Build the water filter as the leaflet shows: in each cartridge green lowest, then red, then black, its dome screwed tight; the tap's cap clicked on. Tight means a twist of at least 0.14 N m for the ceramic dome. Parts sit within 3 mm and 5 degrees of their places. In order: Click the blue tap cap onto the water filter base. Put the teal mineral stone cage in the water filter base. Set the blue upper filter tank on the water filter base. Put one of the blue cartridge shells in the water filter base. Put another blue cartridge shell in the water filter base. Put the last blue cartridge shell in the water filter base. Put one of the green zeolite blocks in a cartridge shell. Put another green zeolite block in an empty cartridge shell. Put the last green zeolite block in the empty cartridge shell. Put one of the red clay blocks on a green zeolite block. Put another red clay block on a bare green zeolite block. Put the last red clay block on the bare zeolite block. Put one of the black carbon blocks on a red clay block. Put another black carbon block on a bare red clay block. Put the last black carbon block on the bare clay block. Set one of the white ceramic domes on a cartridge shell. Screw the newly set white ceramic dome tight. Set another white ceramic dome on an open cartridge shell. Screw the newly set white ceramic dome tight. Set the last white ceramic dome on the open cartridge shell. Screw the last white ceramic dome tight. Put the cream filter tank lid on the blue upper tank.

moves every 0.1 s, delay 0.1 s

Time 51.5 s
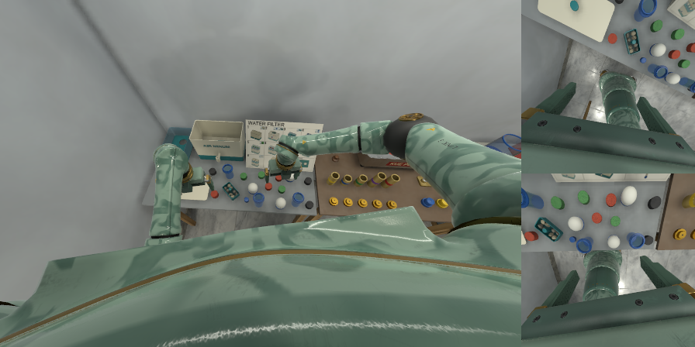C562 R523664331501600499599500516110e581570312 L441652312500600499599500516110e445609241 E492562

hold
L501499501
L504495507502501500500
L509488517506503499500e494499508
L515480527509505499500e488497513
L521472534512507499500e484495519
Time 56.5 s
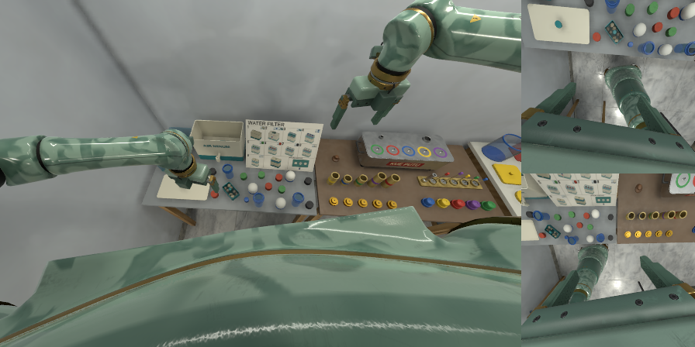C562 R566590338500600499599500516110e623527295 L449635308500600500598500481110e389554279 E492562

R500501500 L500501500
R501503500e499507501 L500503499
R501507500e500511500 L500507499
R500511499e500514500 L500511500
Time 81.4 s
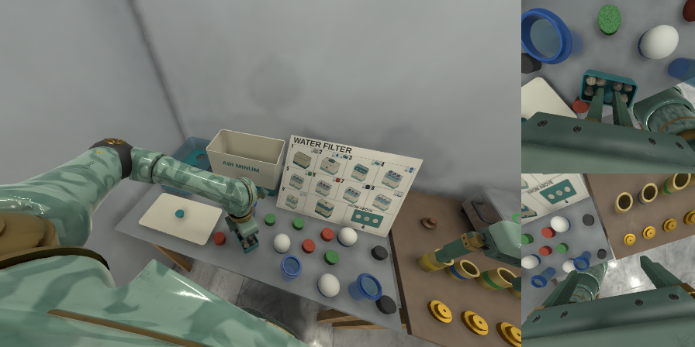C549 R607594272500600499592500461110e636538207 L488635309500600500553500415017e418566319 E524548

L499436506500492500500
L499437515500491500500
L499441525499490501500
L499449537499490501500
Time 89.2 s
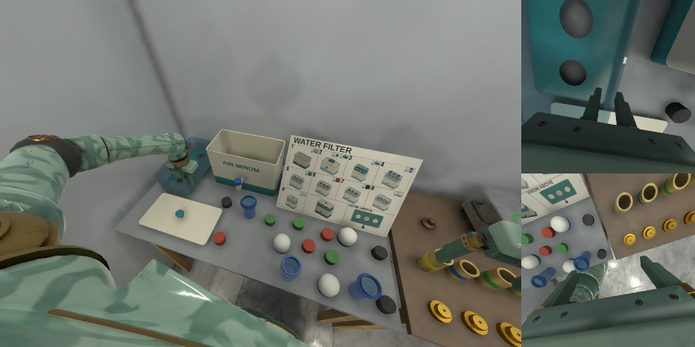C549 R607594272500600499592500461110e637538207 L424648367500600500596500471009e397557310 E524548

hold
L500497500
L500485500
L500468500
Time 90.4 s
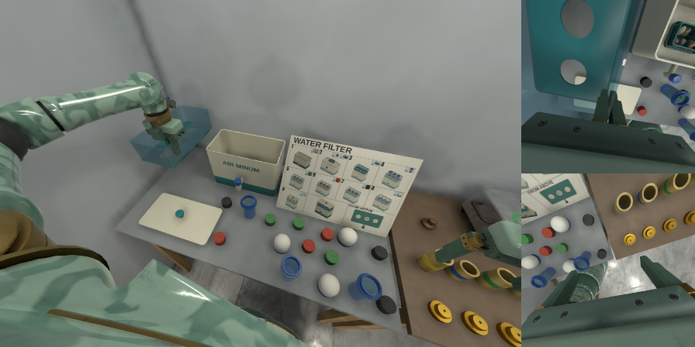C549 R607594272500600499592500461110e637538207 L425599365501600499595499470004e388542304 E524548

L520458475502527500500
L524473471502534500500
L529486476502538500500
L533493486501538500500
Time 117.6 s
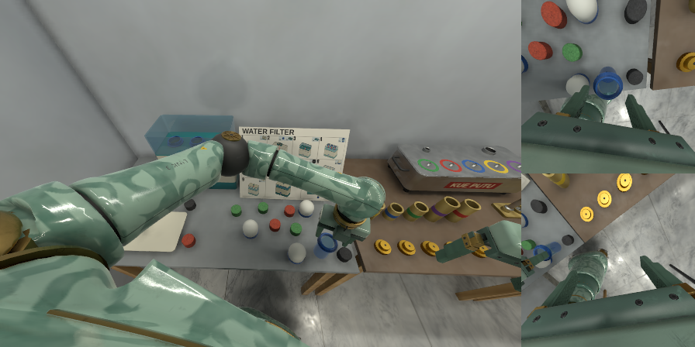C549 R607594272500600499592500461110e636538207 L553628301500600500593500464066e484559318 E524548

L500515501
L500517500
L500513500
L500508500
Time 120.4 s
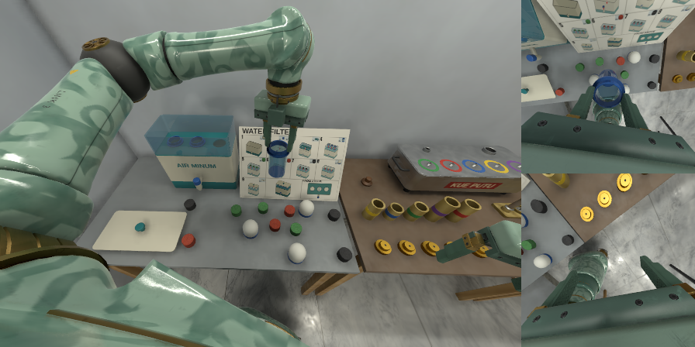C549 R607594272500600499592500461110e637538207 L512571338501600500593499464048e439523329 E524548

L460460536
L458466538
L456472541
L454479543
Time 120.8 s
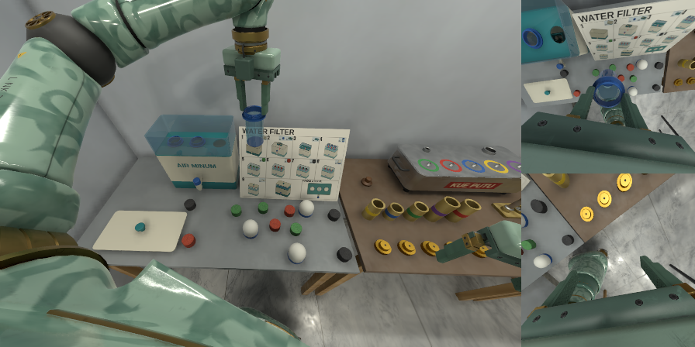C549 R607594272500600499592500461110e637538207 L494553355501600499593499464048e430516326 E524548

L452486544
L452497544
L453510544
Re500500500 L458526539e495525505
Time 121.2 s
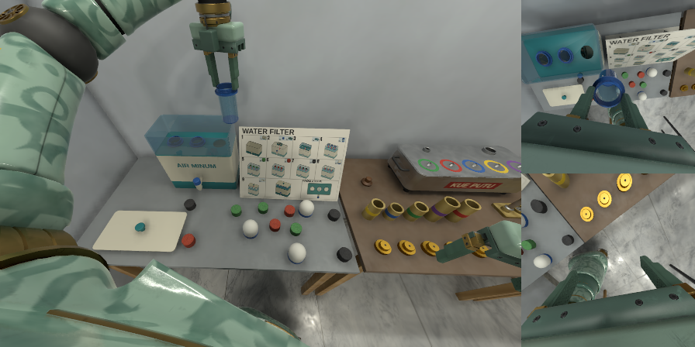C549 R607594272500600499592500461110e636538207 L474547373501600499593499464048e425515325 E524548

L467542531
L477554521
L487558512
L495553505
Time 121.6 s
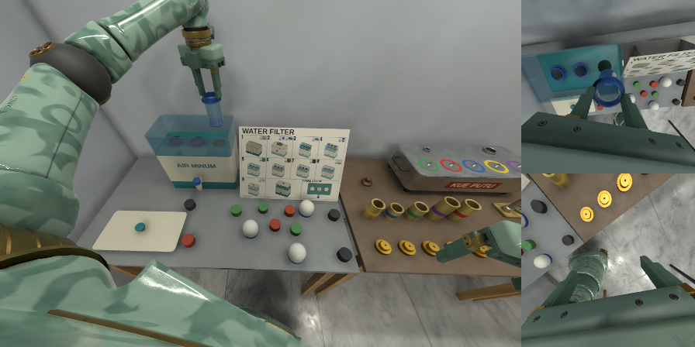C549 R607594272500600499592500461110e637538206 L460562385500600499593499464048e423527326 E524548

L498542501501500500500
L500526499
L500511499
hold
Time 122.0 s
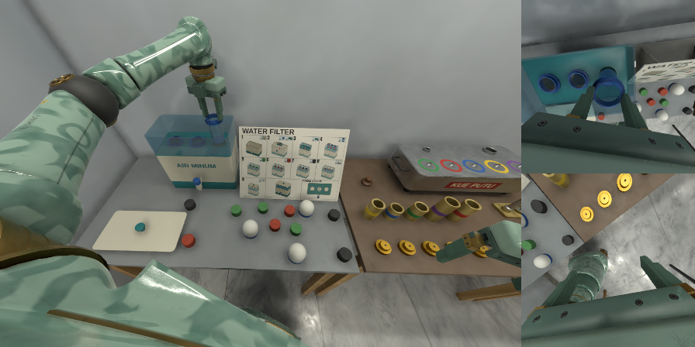C549 R607594272500600499592500461110e636538206 L458580386500600500593500464048e420536326 E524548

hold
L500502500501500500500
L500505500501500499500
L499509500501500499500
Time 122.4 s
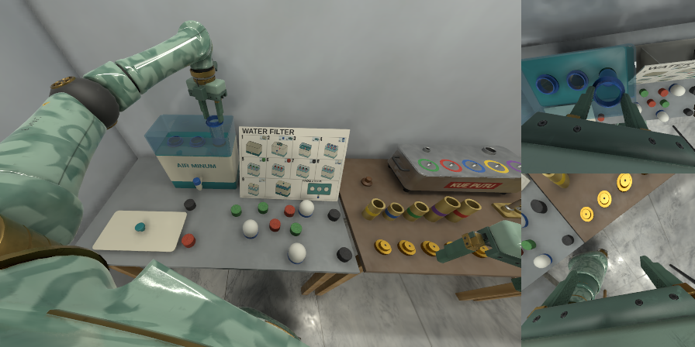C549 R607594272500600499592500461110e636538207 L458581387500600501593500464048e420537326 E524548

L500512500
L500518500
L500522499
L500527499
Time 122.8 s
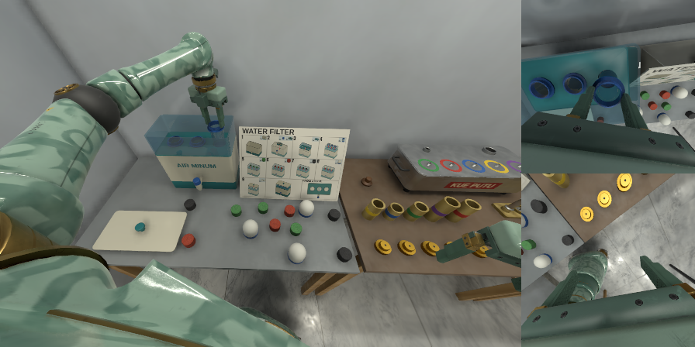C549 R607594272500600499592500461110e636538207 L458588387501600501593500464048e419540326 E524548

L500529500
L500527500
L500523500
L500518499
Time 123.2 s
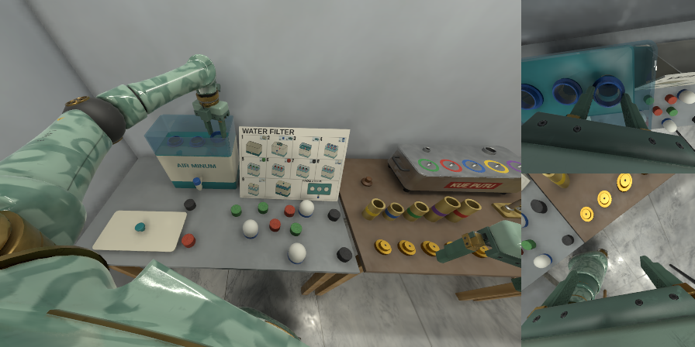C549 R607594272500600499592500461110e636538206 L458599387501600501593500464048e419545325 E524548

L500513499
L500506499
L500502500
hold
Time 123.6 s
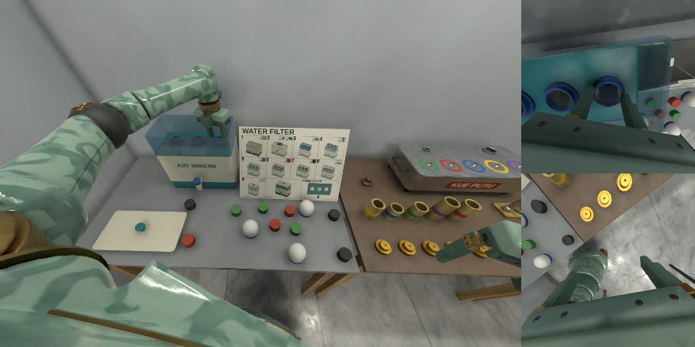C549 R607594272500600499592500461110e636538207 L458604387501600501593500464048e419548325 E524548

hold
L499499499500500500511
hold
hold
hold
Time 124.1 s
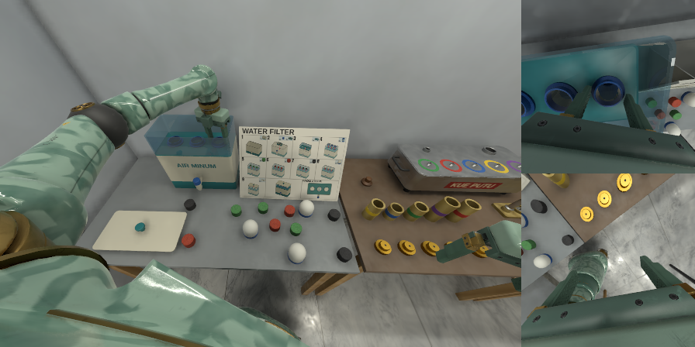C549 R607594272500600499592500461110e636538207 L458604387501600501593500464059e419548325 E524548

L500497500
L500485500
L500471499
L500455499
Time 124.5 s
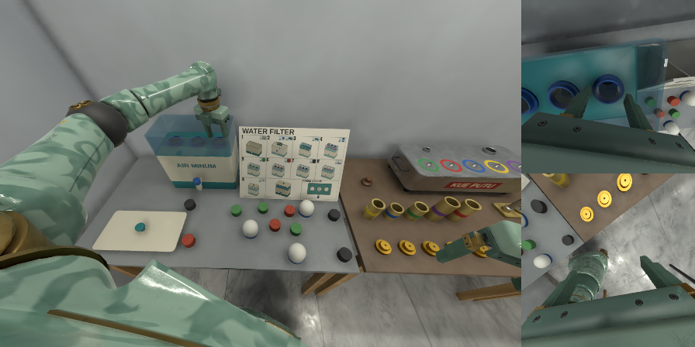C549 R607594272500600499592500461110e637538206 L458600387501600501593500464059e419547325 E524548

L500445499
L502440498
L505440494
L516450484
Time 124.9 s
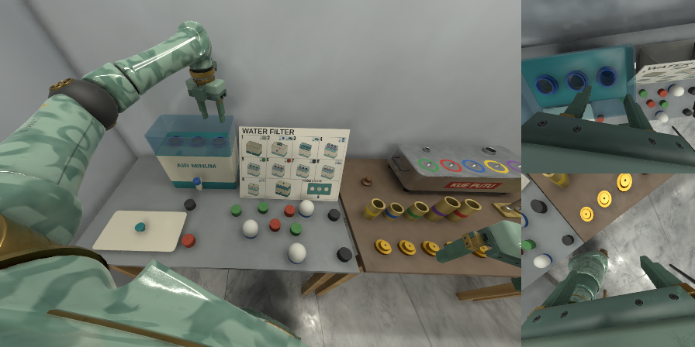C549 R607594272500600499592500461110e637538207 L459578386501600501593499464059e419538326 E524548

L527467473
L535495466
L538520463499500501500
L537536463
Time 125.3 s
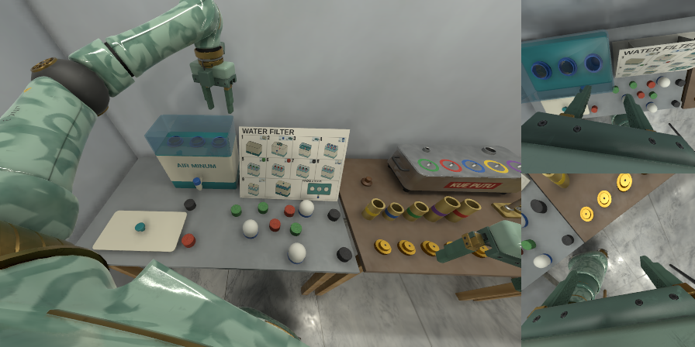C549 R607594272500600499592500461110e636538207 L470568376500600502593500464059e419530326 E524548

L537541464
L536541465
L536541465
L536540465499500499500
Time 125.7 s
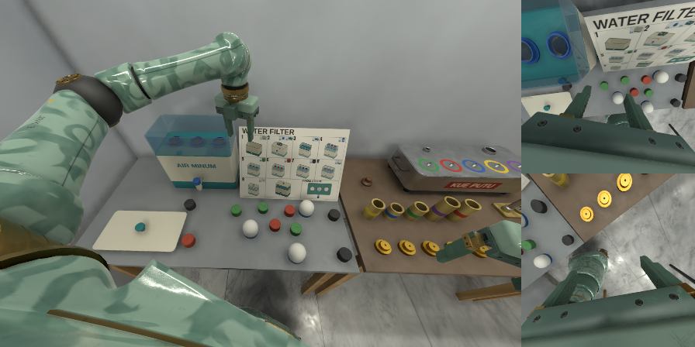C549 R607594272500600499592500461110e637538207 L486585361500600501593501464059e422536327 E524548

L536540465
L536541465
L536540466
L535540466
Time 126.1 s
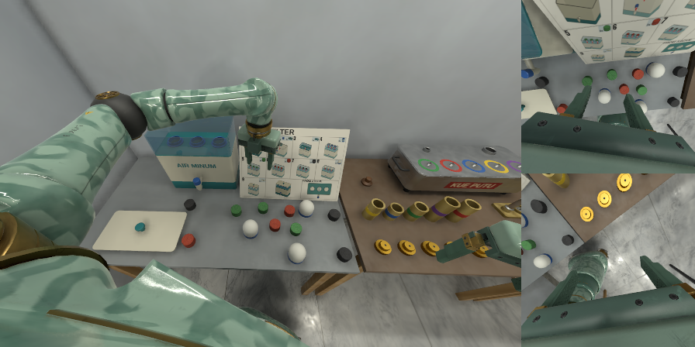C549 R607594272500600499592500461110e636538207 L501602347500600501593500464059e430544329 E524548

L535539466e530527499
L535539466e532527497
L535539466499500500500e534528494
L535540467
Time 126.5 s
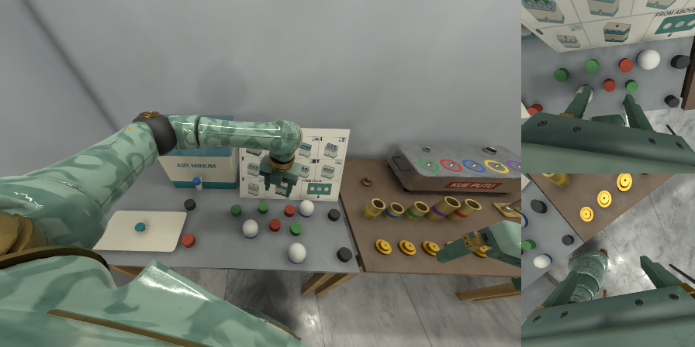C549 R607593272500600499592500461110e636538207 L516618333500600501593500464059e443555329 E524548

L533542468
L529543471
L524542477
L515537486
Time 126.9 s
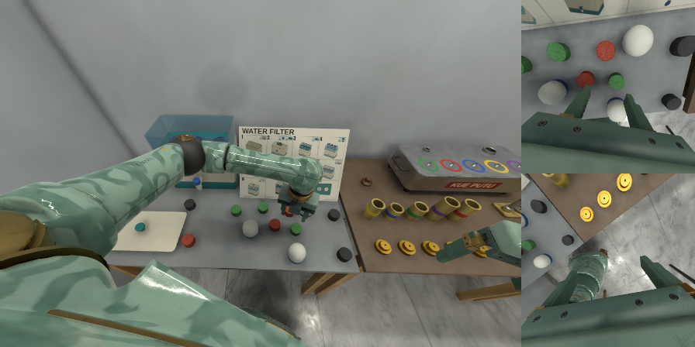C549 R607594272500600499592500461110e636538207 L530636321499600500593501464059e457566324 E524548

L506528494
L501517499
hold
hold
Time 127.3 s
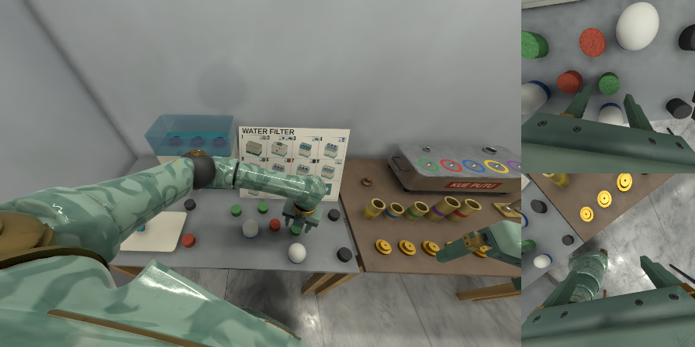C549 R607594272500600499592500461110e636538207 L533646318500600500593500464059e462574320 E524548

hold
hold
L501507503
L502515506
L502518504
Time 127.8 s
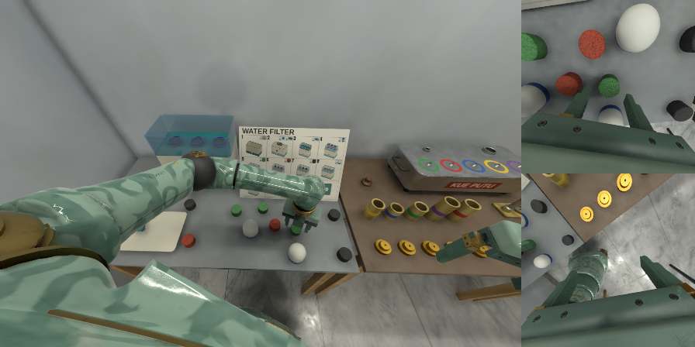C549 R607594272500600499592500461110e636538207 L533648319500600500593500464059e463574319 E524548

L501515501
L500509500
hold
hold
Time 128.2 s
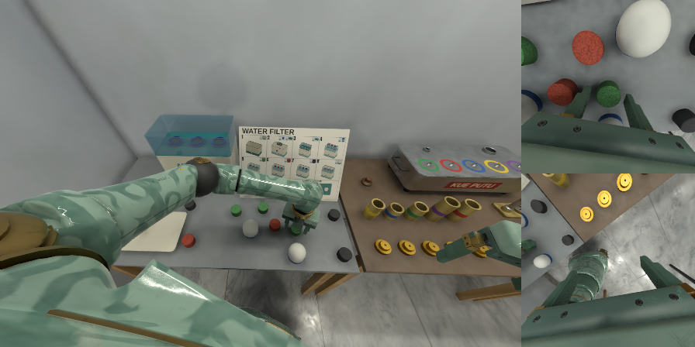C549 R607594272500600499592500461110e636538207 L533654320500600500593500464059e464577317 E524548

L500499499
L500499499500500500460
L500499500500500500460
L500500500500500500460
L500500500500500500490
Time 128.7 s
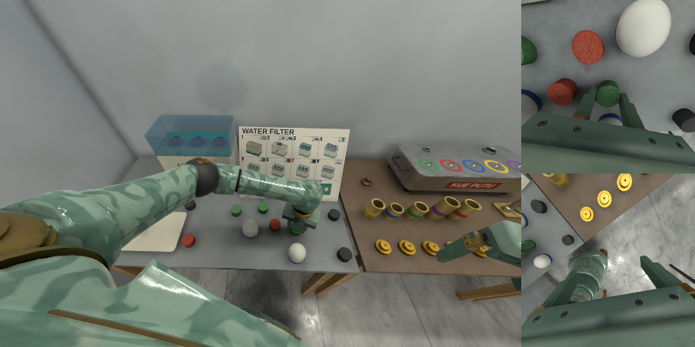C549 R607594272500600499592500461110e636538207 L533654320500600500593500464040e464577317 E524548

L499497499500500500490
L498486500500500500490
L494472501
L483460504
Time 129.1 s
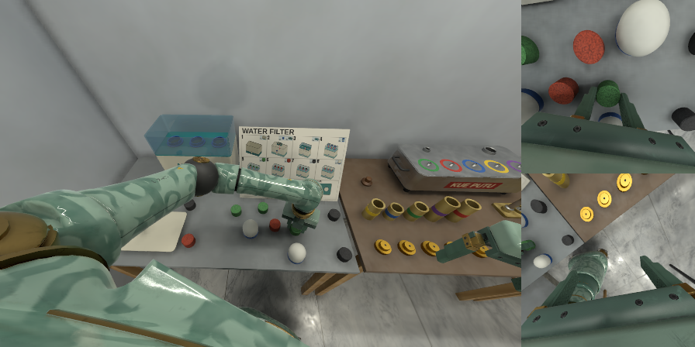C549 R607594272500600499592500461110e636538207 L533652320500600500593500464040e463576318 E524548

L471455507
L460455510
L454458512
L450460513
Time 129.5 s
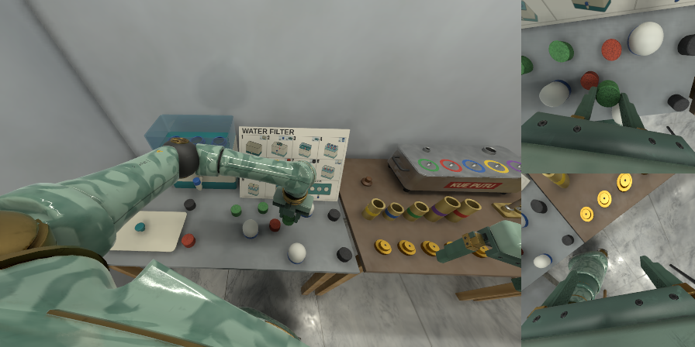C549 R607594272500600499592500461110e636538206 L522634323500600500593500464040e451567325 E524548

L449461513
L448462513
L448463513
L448463513
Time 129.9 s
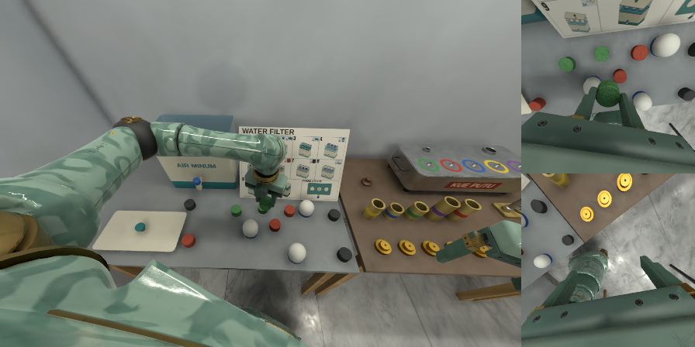C549 R607594272500600499592500461110e636538206 L502618328500600500593500464040e430555327 E524548

L448462513
L450462516
L451461519
L456461526
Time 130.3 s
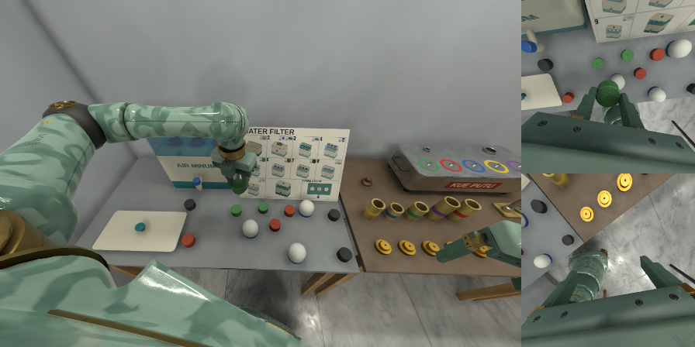C549 R607594272500600499592500461110e637538207 L481603333500600500593500464040e409545321 E524548

L461460532
L469461539
L476461545501500500500
L484464550
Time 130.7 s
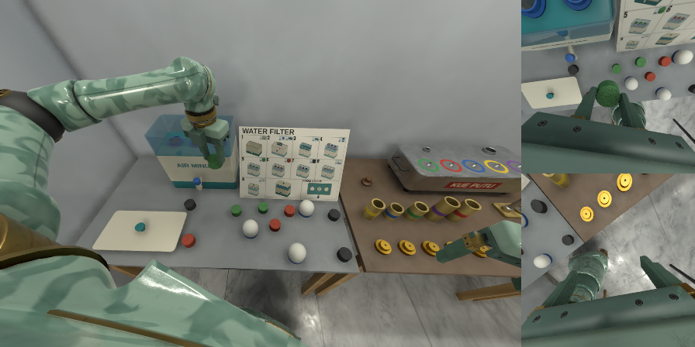C549 R607594272500600499592500461110e637538207 L465587345500600499593499464040e399537315 E524548

L491466554
L495471558
L497480559
L498503554
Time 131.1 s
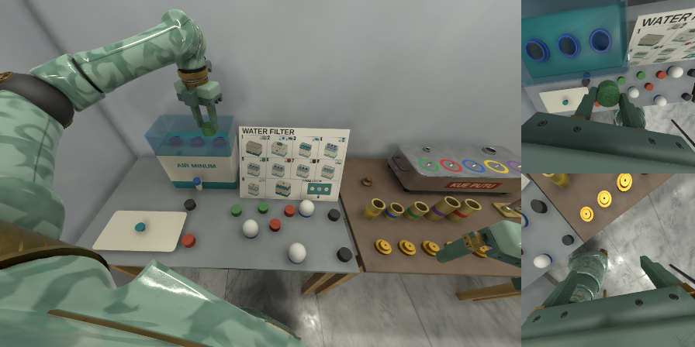C549 R607594272500600499592500461110e637538207 L459573367501600499593499464040e407532320 E524548

L499526546
L499544530
L499551515
L499545504
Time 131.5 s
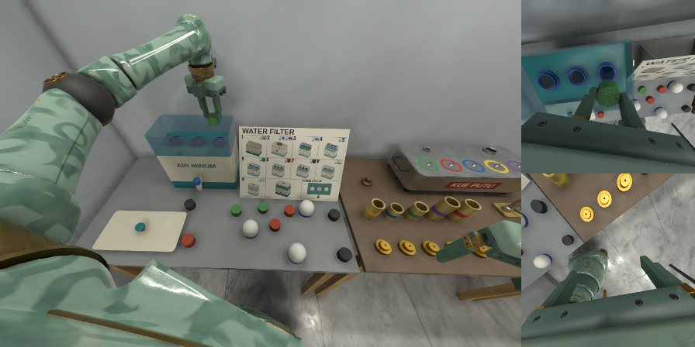C549 R607594272500600499592500461110e636538206 L458581386500600499593499464040e419537326 E524548

L499533501
L500518500
hold
hold
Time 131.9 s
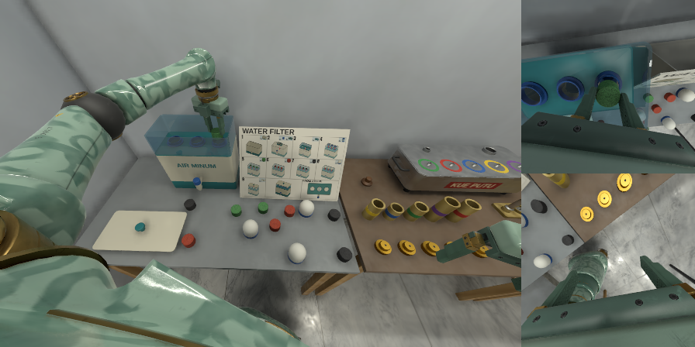C549 R607593272500600499592500461110e637538206 L458595387500600500593500464040e419544326 E524548

hold
L499504498
L499509498
L500512499
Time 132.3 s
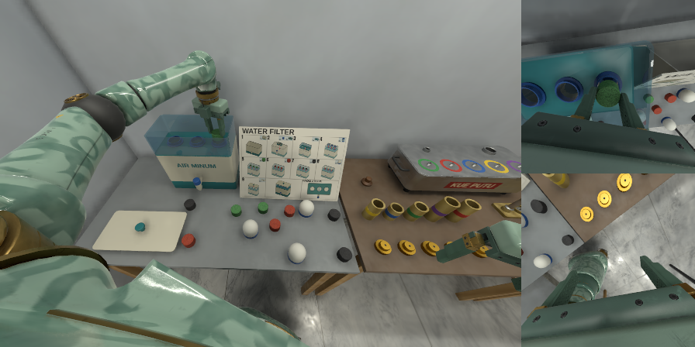C549 R607594272500600499592500461110e636538207 L458597387500600500593500464040e419544325 E524548

L500512499
L500512499
L500510500
L500506500
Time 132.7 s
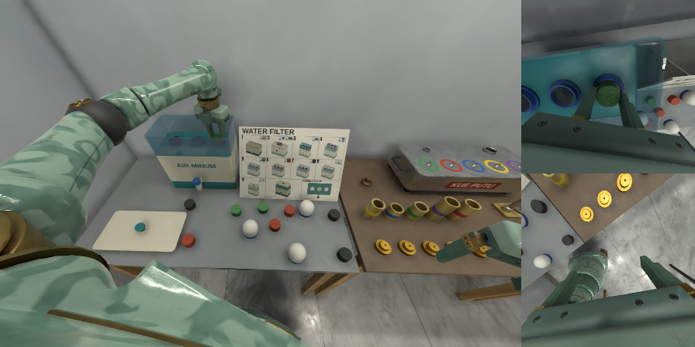C549 R607594272500600499592500461110e636538207 L458602386500600500593500464040e419546325 E524548

L500502500
hold
hold
L499499499500500500516
hold
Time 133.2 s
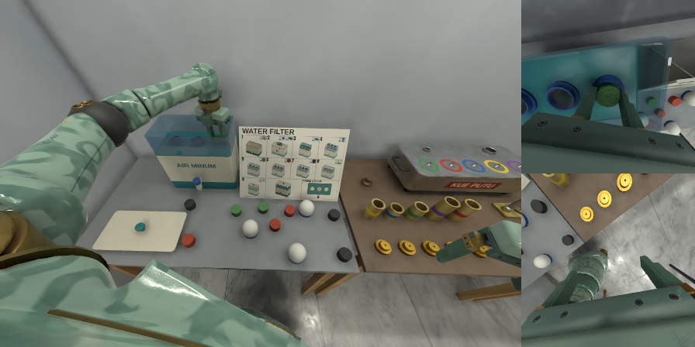C549 R607594272500600499592500461110e636538207 L458603387500600500593500464040e419547325 E524548

hold
L500499500
L500492500
L500479500
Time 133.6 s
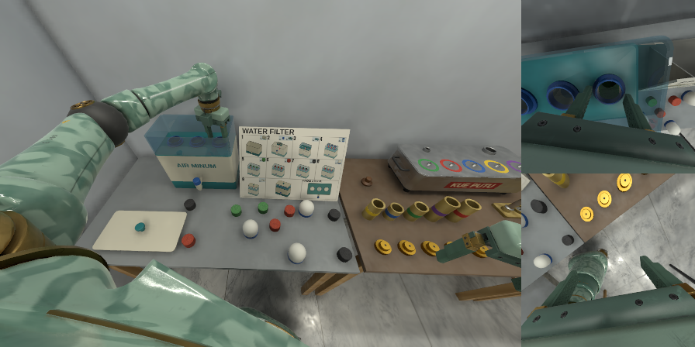C549 R607594272500600499592500461110e636538207 L458603386500600500593500464056e419547325 E524548

L498464498
L496452494
L489448487
L479451478
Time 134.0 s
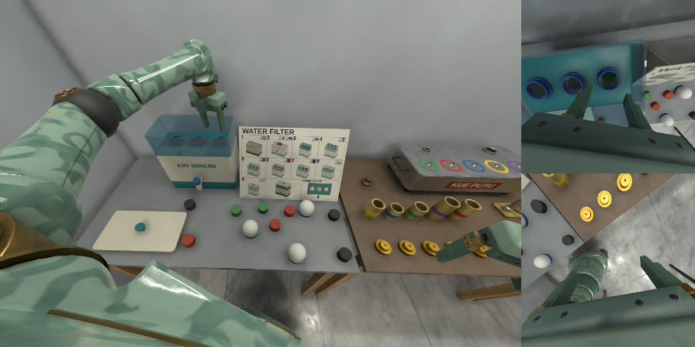C549 R607594272500600499592500461110e636538206 L457587385500600500593500464056e418541325 E524548

L469462468
L462475461
L464492455
L472510451
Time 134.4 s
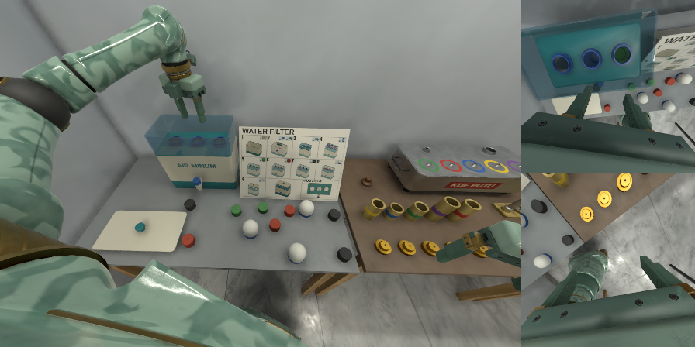C549 R607594272500600499592500461110e636538207 L446574374500600501593500464056e403534317 E524548

L487528454
L506541462
L521549472
L529551480
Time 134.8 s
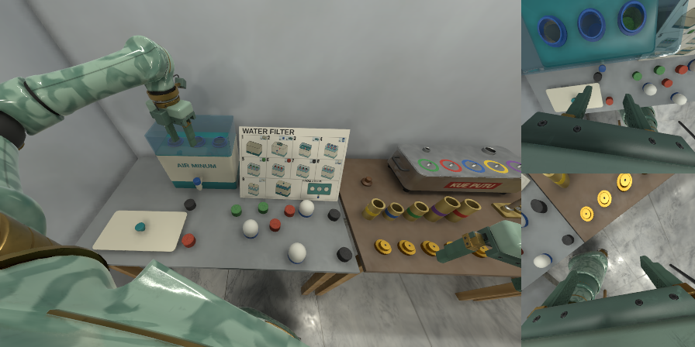C549 R607593272500600499592500461110e637538207 L442585355500600501593500464056e390537306 E524548

L532551483
L533549484
L534550485
L534550486
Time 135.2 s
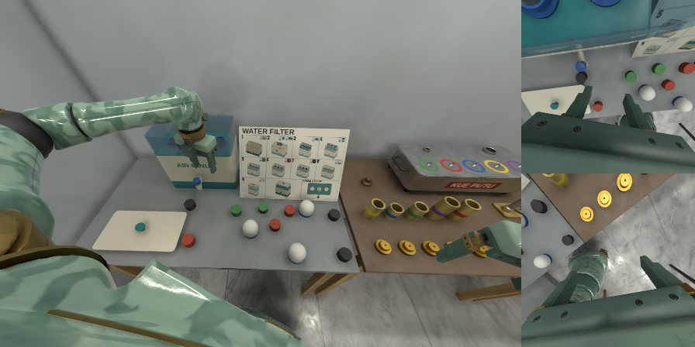C549 R607593272500600499592500461110e637538207 L456607348500600500593500464056e393544309 E524548

L533550486
L531551486
L528551487
L524549489
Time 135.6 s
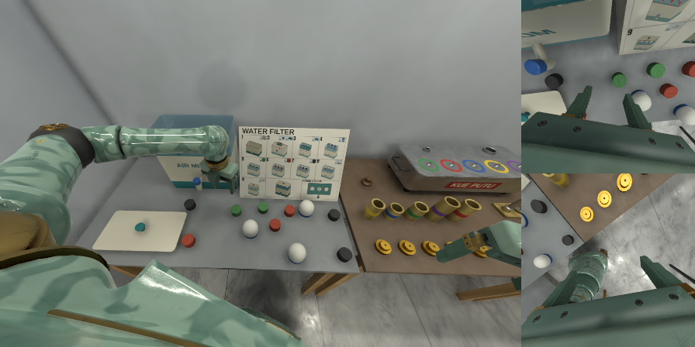C549 R607594272500600499592500461110e636538207 L469628342500600500593500464056e403554315 E524548

L518544492
L510535496
L503523499
L500510500
